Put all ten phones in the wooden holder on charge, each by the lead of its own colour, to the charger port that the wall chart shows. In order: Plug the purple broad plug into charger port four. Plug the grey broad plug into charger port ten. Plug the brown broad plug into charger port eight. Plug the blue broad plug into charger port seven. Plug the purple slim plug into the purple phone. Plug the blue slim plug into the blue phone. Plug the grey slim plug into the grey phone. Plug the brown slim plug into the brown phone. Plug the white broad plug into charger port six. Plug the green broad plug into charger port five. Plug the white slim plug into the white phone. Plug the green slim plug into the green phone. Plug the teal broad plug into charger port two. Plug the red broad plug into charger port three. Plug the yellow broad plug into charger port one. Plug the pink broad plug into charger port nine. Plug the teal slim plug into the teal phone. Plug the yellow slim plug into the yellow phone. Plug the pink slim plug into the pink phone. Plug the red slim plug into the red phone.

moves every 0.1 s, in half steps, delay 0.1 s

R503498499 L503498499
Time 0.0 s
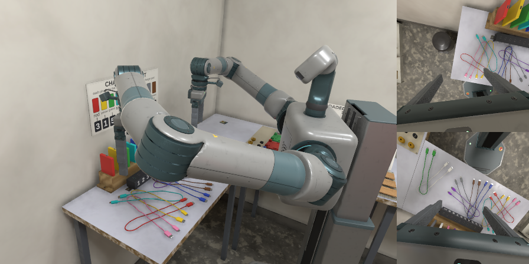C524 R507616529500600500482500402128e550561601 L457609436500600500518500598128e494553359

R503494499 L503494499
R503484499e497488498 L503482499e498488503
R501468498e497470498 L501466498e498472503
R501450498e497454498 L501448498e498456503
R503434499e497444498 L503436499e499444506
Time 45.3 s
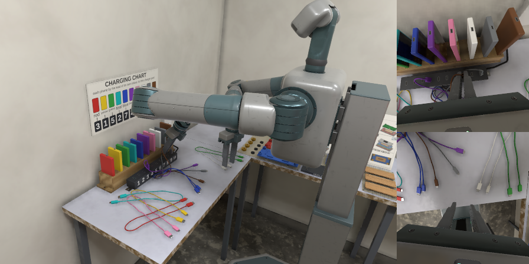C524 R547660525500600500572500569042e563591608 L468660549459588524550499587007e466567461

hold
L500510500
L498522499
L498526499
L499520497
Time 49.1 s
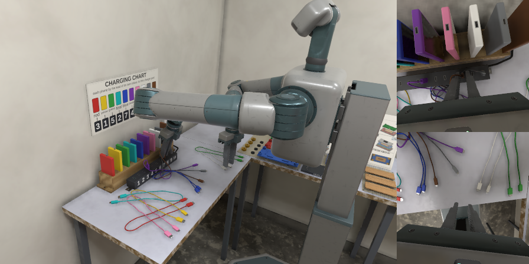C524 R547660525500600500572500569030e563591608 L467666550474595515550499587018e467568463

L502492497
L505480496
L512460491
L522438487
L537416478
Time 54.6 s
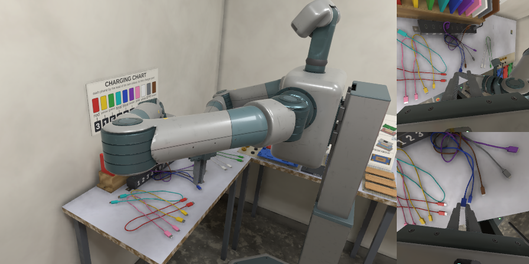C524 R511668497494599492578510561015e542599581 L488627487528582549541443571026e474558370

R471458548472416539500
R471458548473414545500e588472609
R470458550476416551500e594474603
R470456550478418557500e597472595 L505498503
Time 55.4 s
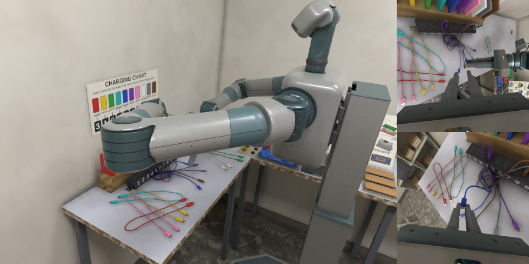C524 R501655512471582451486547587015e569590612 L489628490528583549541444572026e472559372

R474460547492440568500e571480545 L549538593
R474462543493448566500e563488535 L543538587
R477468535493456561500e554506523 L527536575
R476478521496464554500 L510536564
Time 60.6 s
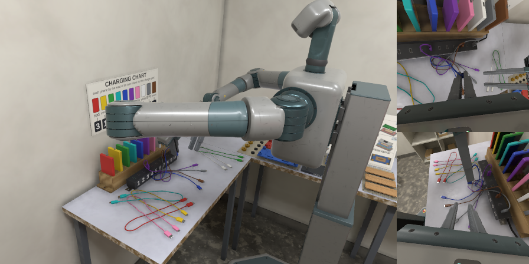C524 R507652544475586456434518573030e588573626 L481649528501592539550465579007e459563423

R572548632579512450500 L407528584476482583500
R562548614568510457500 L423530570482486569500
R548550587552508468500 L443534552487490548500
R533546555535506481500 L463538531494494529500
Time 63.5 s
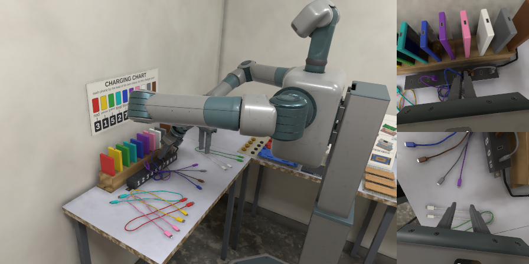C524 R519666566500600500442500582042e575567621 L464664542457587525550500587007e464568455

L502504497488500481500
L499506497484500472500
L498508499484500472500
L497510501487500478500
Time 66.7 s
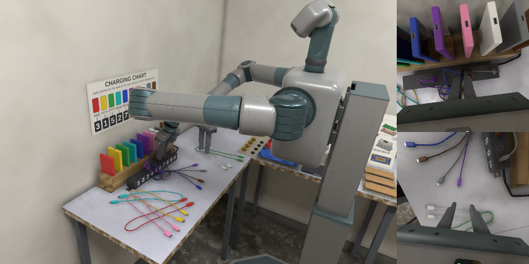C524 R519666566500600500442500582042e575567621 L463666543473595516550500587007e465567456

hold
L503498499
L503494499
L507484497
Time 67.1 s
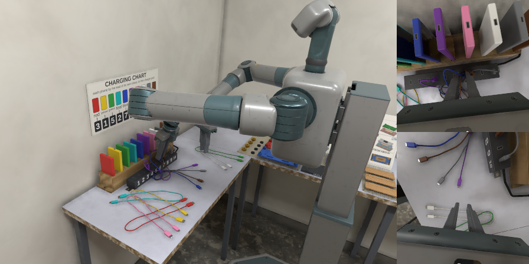C524 R519666566500600500442500582024e575567621 L463665543473595516550500587018e465566456

L511464490
L516440481
R501500491 L514420464
R494504483 L505406442
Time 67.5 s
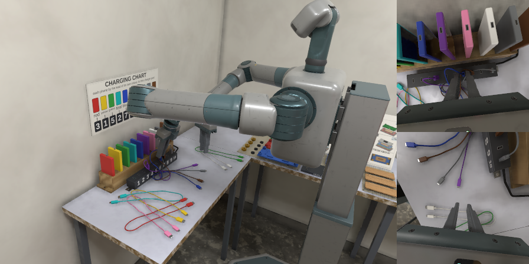C524 R519666566500600500442501582024e575567621 L464661542473595516550500587018e464563455

R487514467502504501500e466512479 L497402419501500498508
R477524449502506501500e450522467 L492404402502500497500
R475536441502506501500e444530462 L499414401506500490500
R476546443500506500500e448538462 L511426411510502483500
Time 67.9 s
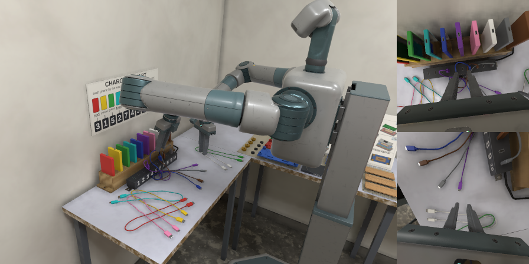C524 R517669561500600500444500583024e569570617 L464645529474595517550498587026e461551438

R482550456e462538470 L529438429514504476500
R490548473 L541444443518506471500
R494538487499502502500 L548448452520506467500
R495526492 L553450455521506466500
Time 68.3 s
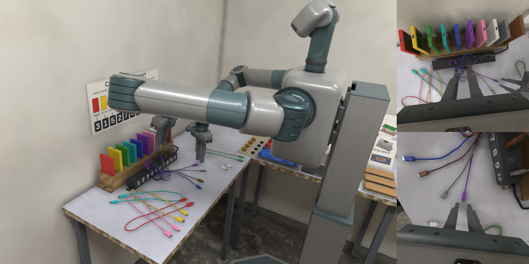C524 R514676555501600500446500584024e565574614 L467636519484596524551487585026e460548423

R494514494 L553450455521506466500e510508394
R492506493 L553452455522506464500e514510399
R492500493 L553450455522506464500
R494498494 L555450456522506464500
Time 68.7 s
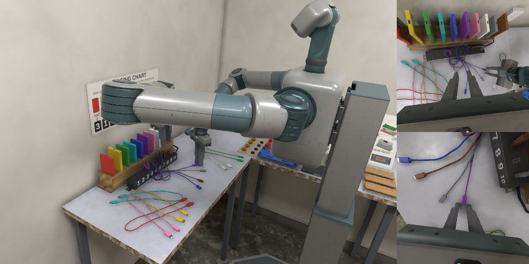C524 R513679554500600500446500584024e564577613 L475628512502594535549469581026e461549406

R496498495 L551450458522506467500
L547454461520506470500
R500498500500500500476 L539462470517504475500
L528472480510502483500
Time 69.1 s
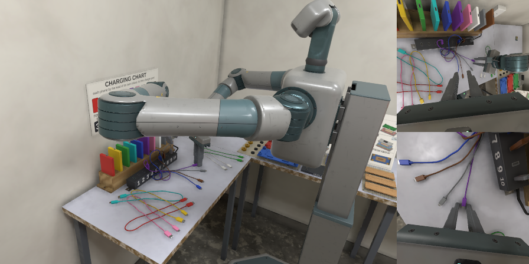C524 R511679553500600500446500584024e563577612 L483621505520587545544451575026e465552390

R502492501 L518482490506502490500
R502480501 L512492496
R500460500496498502500 L514502508
R498436499489498507500 L520510528
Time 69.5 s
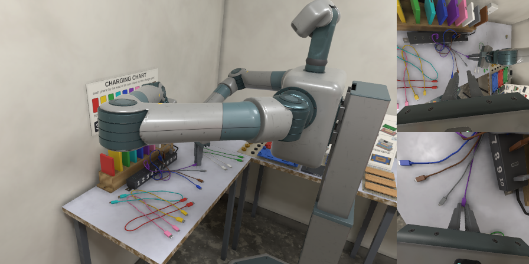C524 R511678553500600500446500584011e563576612 L486617502527583549541444572026e467554384

R492420498474494517500 L538522558e477504565
R483410497456490527500 L553534590e468506607
R474406496439486540500 L568544616e465510635
R469402498426484549500 L578550631e468516651
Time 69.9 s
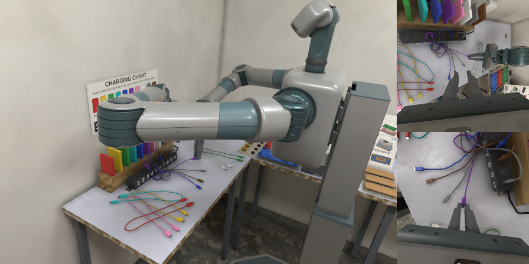C524 R510667552493599489444506582011e570572618 L491620509528583549541444571026e464555392

R465400495420484555500 L573552628e476522652
R463396496418486558500 L560550618
R461406495428490554500e618570522 L536546599
R461428491442494547500 L513544575
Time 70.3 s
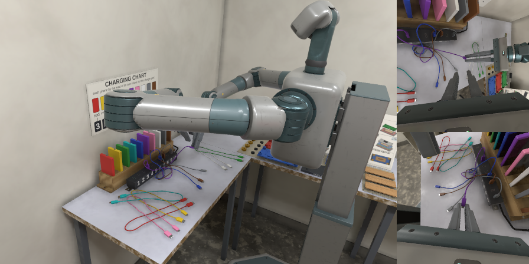C524 R505653551473582450433521571011e594577628 L501629529528583549541444572026e460557416

R467456485459496536500 L495538555
R475482480 L486534538
R484496481488500512500 L487522525
L492512514
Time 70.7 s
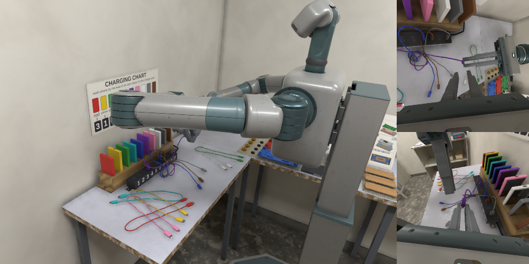C524 R500644550460559430426524562011e604587629 L502635540528583549541444572026e459561428

hold
hold
hold
hold
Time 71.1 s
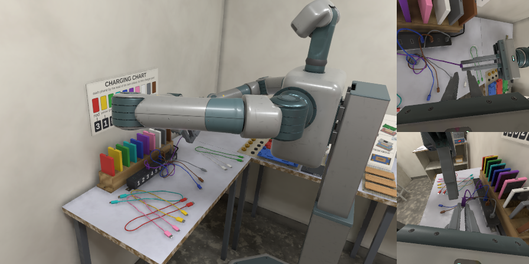C524 R499644548459556429425524562011e604588628 L501637542528583549541444572026e459563429

R501498498
L501500498
hold
hold
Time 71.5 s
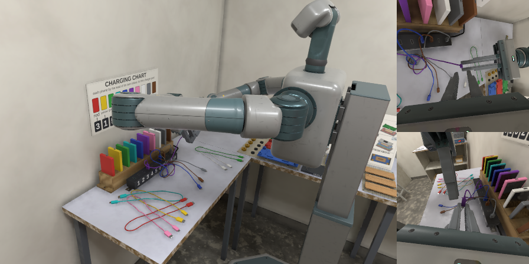C524 R499644548459556429425524562011e604588628 L501637542528583549541444572026e459563429

hold
hold
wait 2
L499502502
L496504507
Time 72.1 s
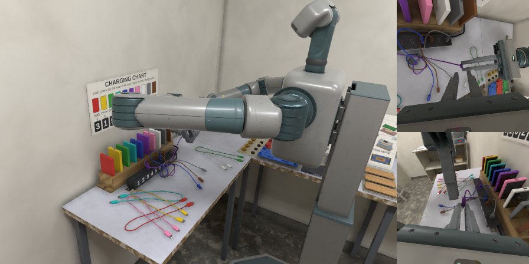C524 R499644549459556429425524562011e604588628 L501637542528583549541444572026e459563429

L489510514
L484514519
L482516522
L483514520
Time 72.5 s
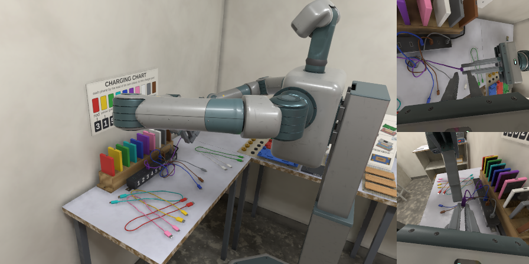C524 R499644549459556429425524562011e604588628 L499639545528583549541444572026e460565432

L486510515
L491506511
hold
hold
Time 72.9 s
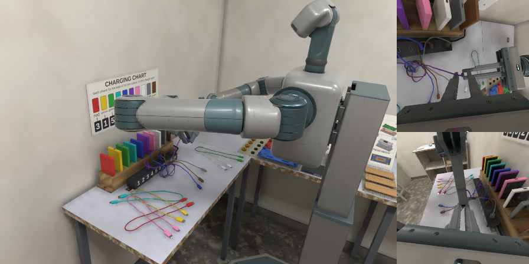C524 R499644549459556429425524562011e604588628 L497641548528583549541444572026e460566433

hold
hold
L501498498500500500474
hold
hold
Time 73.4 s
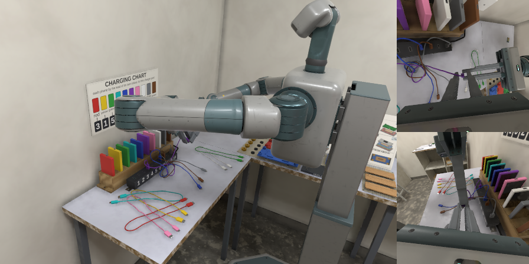C524 R499644549459556429425524562011e604588628 L496641548528583549541444572010e460566434

L501498498
hold
hold
R502498497500500500518
hold
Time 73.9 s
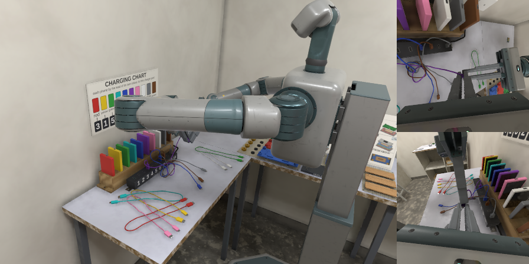C524 R499644549459556429425524562011e604588628 L496641548528583549541444572007e460566434

hold
R501498498
R502498501
R510492511
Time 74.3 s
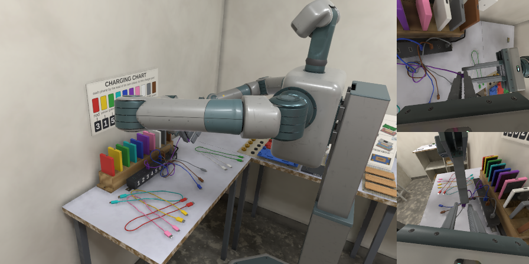C524 R499644548459556429425524562029e604588628 L496641548528583549541444572007e460566434

R520488521499502497500 L499498497
R532486521501510487500 L491494495499498506500
R538490511502518473500 L476488493496496514500
R534502486504528458500e479430511 L452478487490494529500
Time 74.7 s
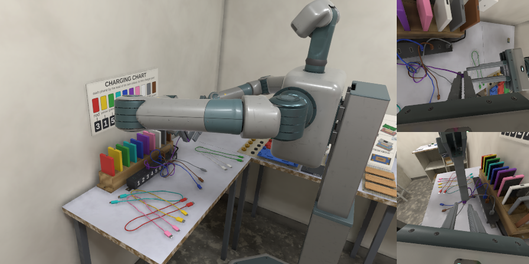C524 R502643551459558430428527564029e607587629 L496641548527583549542445572007e460566434

R528514461505536449500e447422503 L425468481484492542500
R520520444506540443500 L405458476481488551500
R517524438508544444500 L391450472479486558500
R516524435510546445500 L387444471479486562500
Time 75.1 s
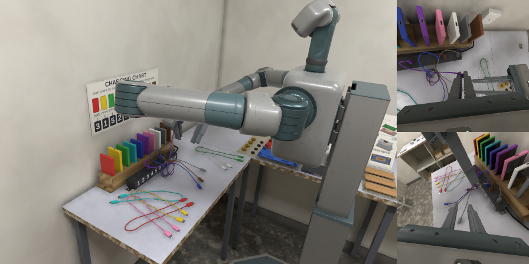C524 R506645546464570438451542576029e602576630 L484636545506590542549460578007e460556436

R517524433510550448500e403466472 L382444476478486564500e519410546
R518524431512554449500e405502464 L379448483480486560500
R517526429512558449500e405528457 L376456493481488554500
R516528423515564448500e394550443 L375472509486490543500
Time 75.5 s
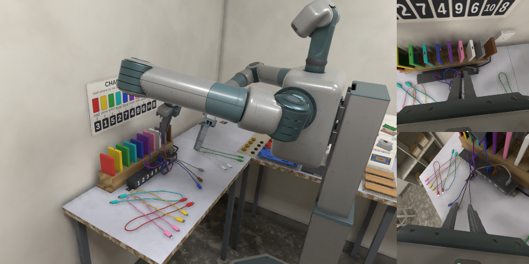C524 R508649536471582451486547587029e587569627 L466629542473591531552486584007e462542441

R517530417519572446500e375548425 L377492526490494529500
R519532411522580448500 L399508532494496517500
R518530408525584450500 L424516529
R522530406530588455500 L455514520
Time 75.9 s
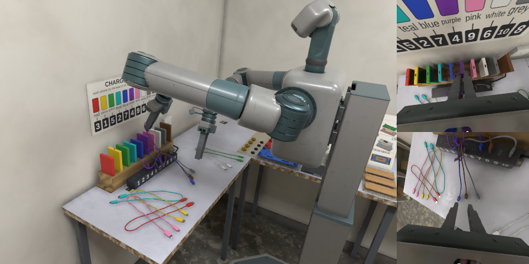C524 R511655521483594472539533586029e564577613 L446628546458588524550500587007e465540450

R522528406532588459512e356518362
R522530408532582466500 L493502503
R521532415530572474500
R518540431522552483500
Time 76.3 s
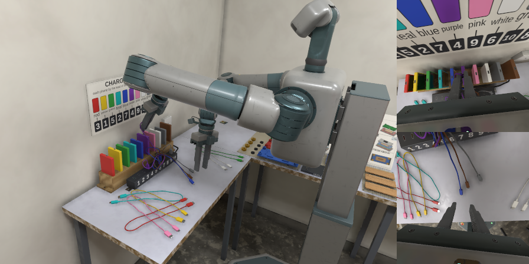C524 R514660507496600493578508563041e543581591 L443629547457587525550500587007e465541451

R514544450515532490500
R508540472508516495500
R506530487
R503518495
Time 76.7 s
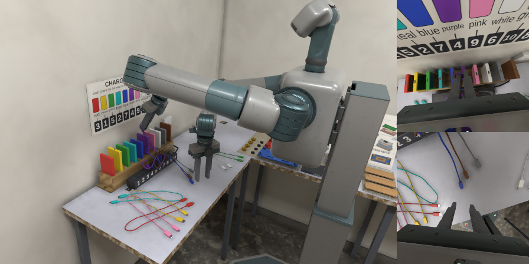C524 R516666500500600500586500552041e538585582 L443629547457587525550500587007e465541451

hold
hold
hold
hold
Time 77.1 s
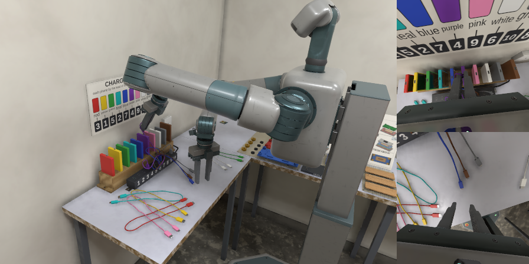C524 R516668500500600500586500551041e537587581 L443629548457587525550500587007e465541451

hold
hold
R503500502 L503498502
hold
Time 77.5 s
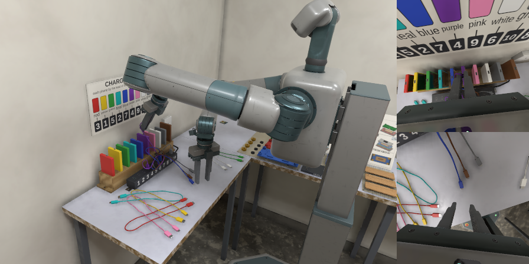C524 R516668500500600500586500551041e537587581 L443629548457587525550500587007e465541451

hold
hold
hold
L502508501
L501518503
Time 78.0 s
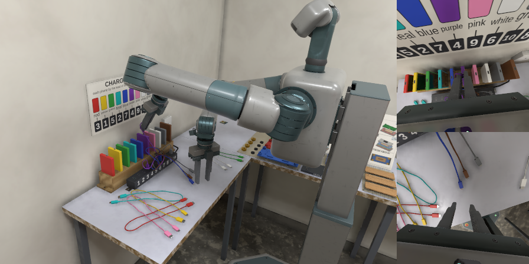C524 R516668500500600500586500551041e538587581 L443629548457587525550500587007e465541451

L499522502
L499518502
L502510501
L506504501
